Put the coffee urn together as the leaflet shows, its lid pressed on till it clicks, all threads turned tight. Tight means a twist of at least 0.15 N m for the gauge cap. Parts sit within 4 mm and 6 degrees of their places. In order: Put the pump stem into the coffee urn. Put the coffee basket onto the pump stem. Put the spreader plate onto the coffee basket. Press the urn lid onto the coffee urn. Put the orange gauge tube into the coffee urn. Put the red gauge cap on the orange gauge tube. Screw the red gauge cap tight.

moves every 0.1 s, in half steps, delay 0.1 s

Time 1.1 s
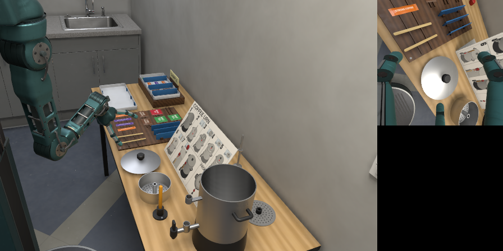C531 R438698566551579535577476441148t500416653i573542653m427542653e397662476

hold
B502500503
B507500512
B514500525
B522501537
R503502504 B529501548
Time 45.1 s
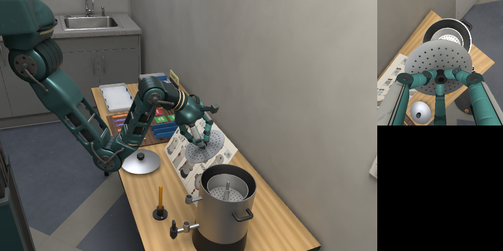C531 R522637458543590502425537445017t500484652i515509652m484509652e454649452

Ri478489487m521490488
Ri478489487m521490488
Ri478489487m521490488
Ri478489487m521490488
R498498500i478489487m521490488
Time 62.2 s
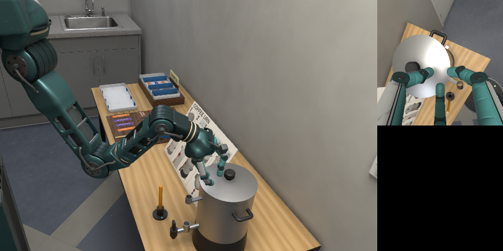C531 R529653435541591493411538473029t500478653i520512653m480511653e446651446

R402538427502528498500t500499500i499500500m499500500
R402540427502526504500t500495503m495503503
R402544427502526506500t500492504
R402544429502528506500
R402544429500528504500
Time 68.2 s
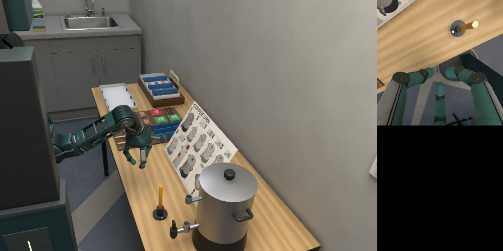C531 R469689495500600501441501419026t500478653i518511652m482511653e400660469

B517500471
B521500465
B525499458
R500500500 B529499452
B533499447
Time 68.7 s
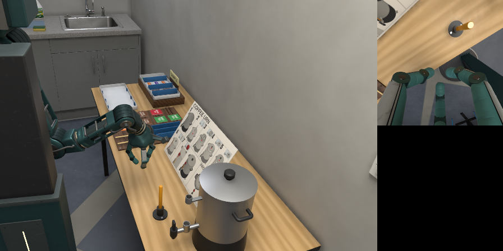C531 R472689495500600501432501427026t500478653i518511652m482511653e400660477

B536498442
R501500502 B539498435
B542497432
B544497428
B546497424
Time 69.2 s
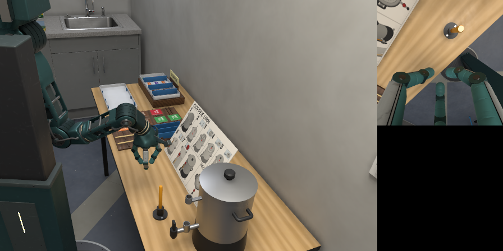C531 R476689494501600501417501445026t500478653i518511652m482511653e402660493

B549496422
B550496419
B551496417
B552496417
B553496416
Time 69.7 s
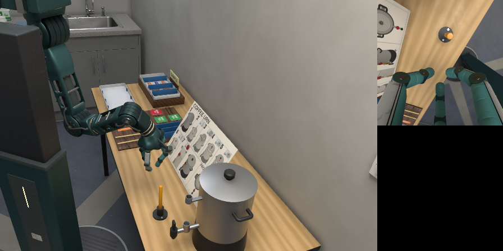C531 R482689491501600500404501472026t500478653i518511652m482511653e410660512

B552496416
B552495416
B551495418
B550496422
B548496425
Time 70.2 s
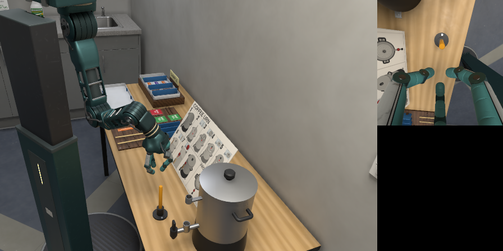C531 R486689487501600500400501504026t500478653i518511652m482511653e425660529

B546496426
B544496430
B542497436
B539497440
B535497444
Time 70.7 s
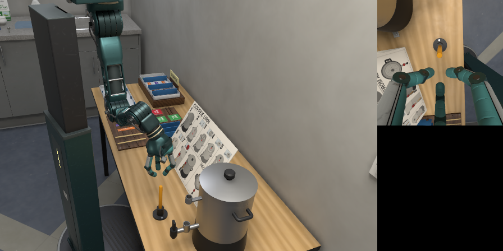C531 R489689483501600500405501531026t500478653i518511652m482511653e442660540

B532497449
B528498457
B524498464
B520498469
B516499475
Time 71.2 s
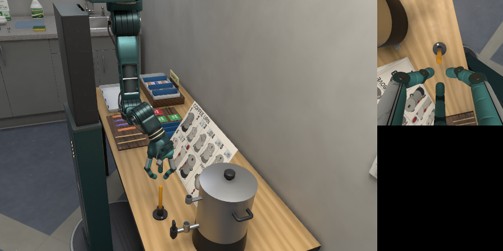C531 R490689479501600500412501547026t500478653i518511652m482511653e455660544

B512499483
R500500502 B507499489
hold
hold
hold
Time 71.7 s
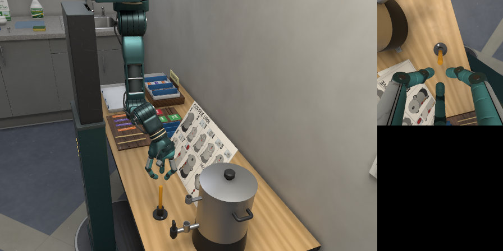C531 R491690479501600500414501551026t500478653i518511652m482511653e459660545

hold
hold
hold
hold
hold
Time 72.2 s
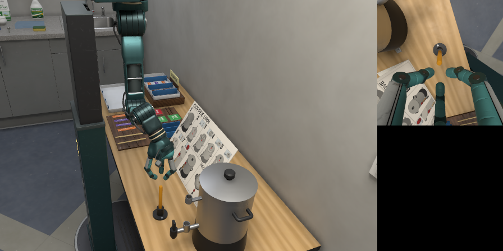C531 R491690478501600500414501551026t500478653i518511652m482511653e459660545

R500512494 B500500500
R501528490500502500500
R503540488
R503548488500502502500t500503500i498499500m503498500
R501542492t500509500i493496500m507496500
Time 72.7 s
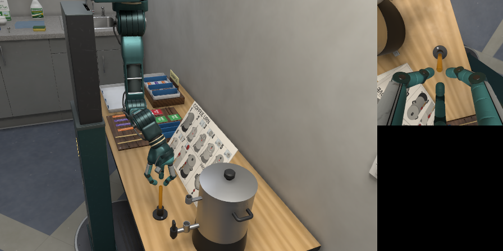C531 R491696476501600500415500552026t500478653i518511652m482511653e459660546

R500530498t500503499i499499499m502499499
R500516500t500506497i493496497m508496496
Rt500504500i497498500m504498500
Rt500503501i498499501m502499501
Rt500499500i501500500m499500500
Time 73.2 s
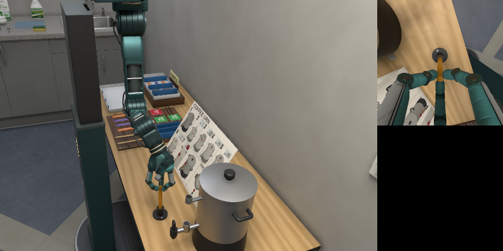C531 R491702476500600500415500553012t500486652i513507652m488507652e459660546

Rt500503497i494496496m506496496
Rt500508494i488493492m512493491
Rt500510495i487492492m513492492
Rm512493493
hold
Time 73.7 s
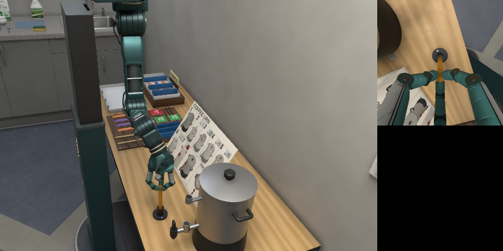C531 R491702476500600500415500553009t500487650i511507650m490506650e459660546

Rt500508496
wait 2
R500482500
R500462500
R500446500
R500436500498502498500
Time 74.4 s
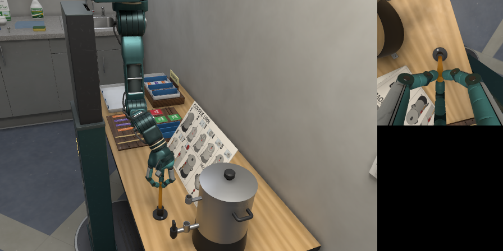C531 R491696476500600500415500553009t500487651i511507650m490506650e459660546

R502430494484500493500
R505430490469500488500
R509428485461500483500
R511422479457500481500
R512408469465500484500
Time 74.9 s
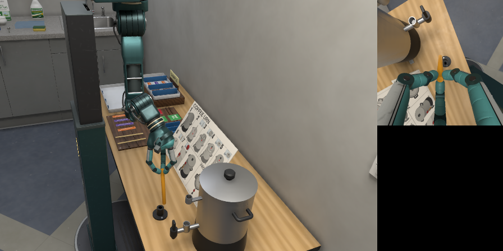C531 R493677472511597476416522550009t500487651i511507650m490506650e458660548

R515396461475500490500
R519392455
R523394450496502498500
R527398446
R530406442
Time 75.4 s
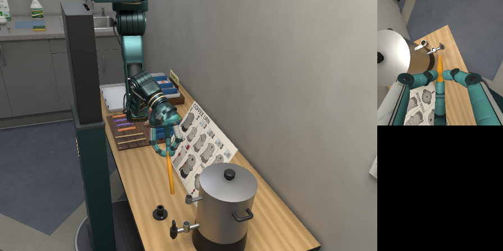C531 R497652462517591461418535546008t500487651i511507650m490506650e462656534

R544430433504500502500
R555456426512498505500
R556478430527498510500
R552492438537500514500
R541498453539500517500
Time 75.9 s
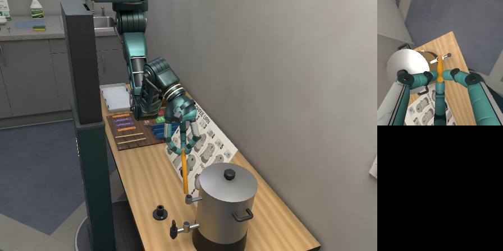C531 R509635444513595471417526549008t500487651i511507650m490506650e474637508

R526500468535500516500
R515508483527500512500
R508514493516500507500
R502510500506500504500
hold
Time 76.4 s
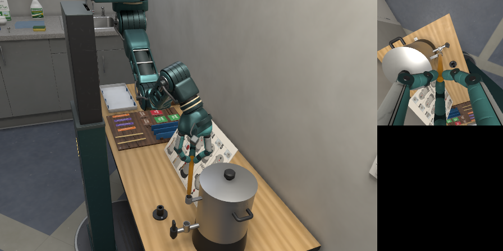C531 R516637437500600500415500553008t500487651i511507650m490506650e481619495

hold
R500508500498500498500
R500516500
R500520500
R500520500
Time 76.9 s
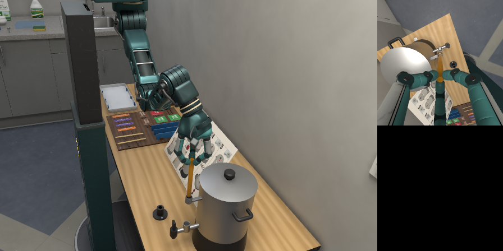C531 R516639437500600499415501553008t500487651i511507650m490506650e481620496

R500530500
R500540500
R500554500
R500564500
R500568502
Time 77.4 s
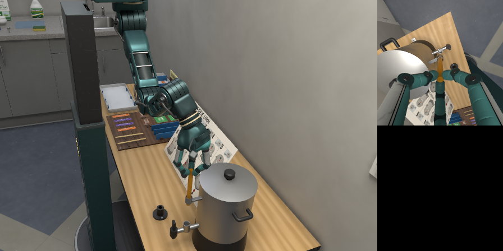C531 R516650437500600499415501553008t500487651i511507650m490506650e480625499

R500568502
R500566500
R502560500
R500548500
R500532500
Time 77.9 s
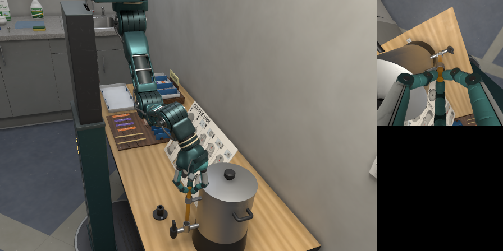C531 R516668437500600499415501553008t500487651i511507650m490506650e478632504

R500524500
R500518500
R500512500i489492494m511493494
hold
hold
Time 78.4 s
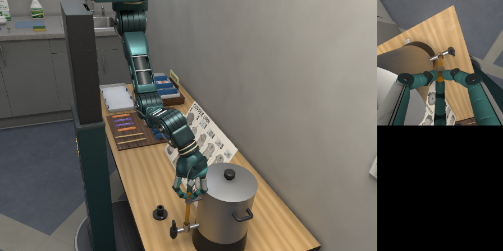C531 R516672437501600499415501553008t500487651i511507650m490506650e477634505

R500500498i489492493m510493494
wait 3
R500500500
Ri489492493m511493493
Ri489492493m511493493
Ri489492493m510493493
Rt500506497i492494495m507495495
Rt500502499i498498499m502498499
Rt500499500i501500500m499500500
Rt500499500i501501500
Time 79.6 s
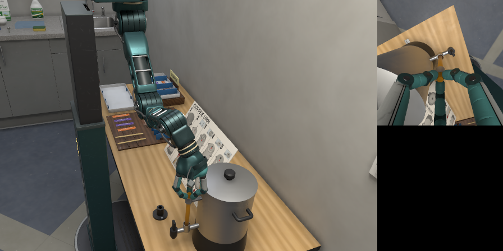C531 R516672437500600499415501553011t500486651i512507651m489507651e477634505

Rt500498500i502501500m499501500
Rt500498500i502501500m498501500
Rt500497500i503501500m497502500
hold
Rt500497501i503501501m497502501
Rt500497501i503502501m497502501
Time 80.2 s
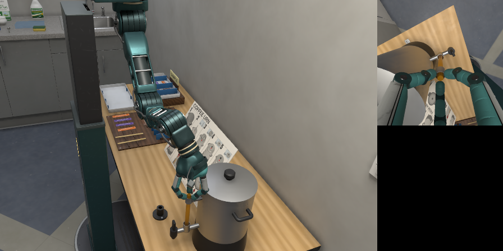C531 R516672437500600499415501553018t500483651i515509651m486508651e477634505

R500496500t500494501i505503501m495503501
R500480502t500489501i509505501m491505501
R502458506498496498500t500490501i509505501m491505501
R516434523492484495500t500493500
R533422544485468491500
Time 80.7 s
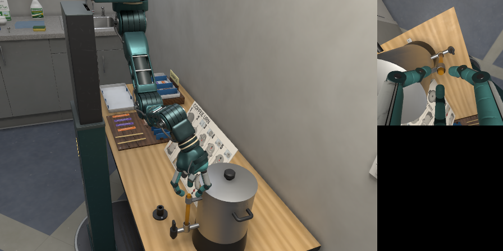C531 R517666438502600498414502551040t500471653i525514653m476514652e478633505

R555430571477448487500m498501500
R570448588471432486500
R580468595467422488500
R586484593465418492500
R592500590464416498500
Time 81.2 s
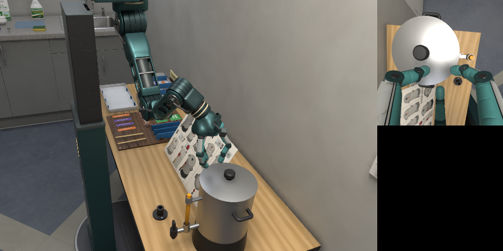C531 R534651458519596478402519494045t500469652i527515653m473515652e480640513

R598514584462416502500
R601526578464414506500
R601536572465414510500
R600546564465412512500
R598552558467412516500
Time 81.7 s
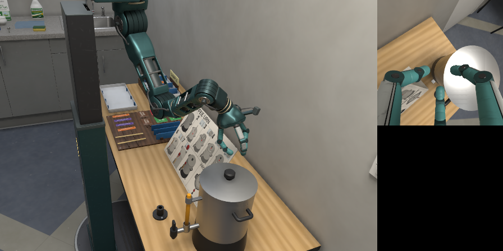C531 R561657479537588468437498422045t500469652i527515653m473515652e490642523

R594556552467412518500
R587556548465410520500
R577554549465410520500
R569550548465412520500
R557544548465412520500
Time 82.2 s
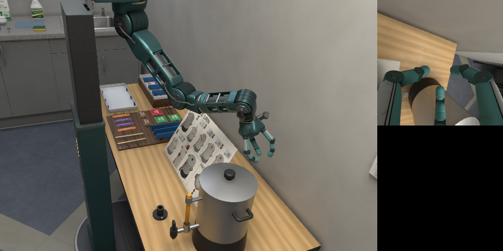C531 R585672493545586475517465408045t500469652i527515653m473515652e507632527

R545538549463412520500
R533530552463412520500
R523522553461414521500
R512514555459414521500
R503508552463422520500
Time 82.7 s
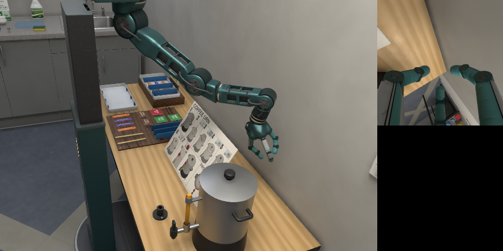C531 R595681507545587482581451467045t500469652i527515653m473515652e521620535

R500502532479454511500
R499500510
R498500500500498500500
R500500498
hold
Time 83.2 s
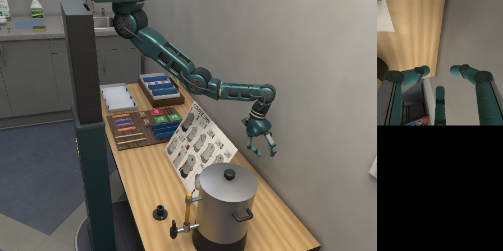C531 R595682512544588484589455498045t500469652i527515653m473515652e522623542

hold
R494500530483464509500
R488500559467428516500
R479500576461414521500
R473496578463414518500
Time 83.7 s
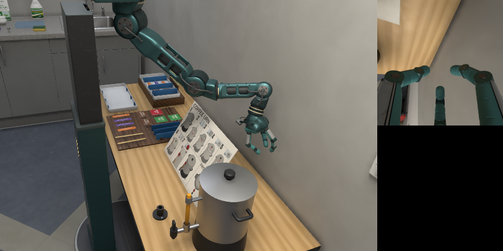C531 R593682520543589485587464535045t500469652i527515653m473515652e520628548

R467496584465412516500
R462496589465410516500
R456498597469408514500
R451500607473410512500
R449504614476414508500
